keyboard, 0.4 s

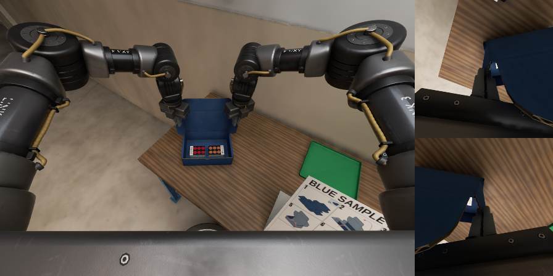R 126 515 457, 0 100 4, 91 -2 41, 2. L -130 515 455, 0 100 4, 92 2 -39, 2. Base. Head 0 54. Camera 711, 0 81 59, 100 0 0

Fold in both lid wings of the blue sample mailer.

R> a14 f18 s30 i14 e20 j3 x2 L> d15 f17 s30 i14 q20 l3 x2
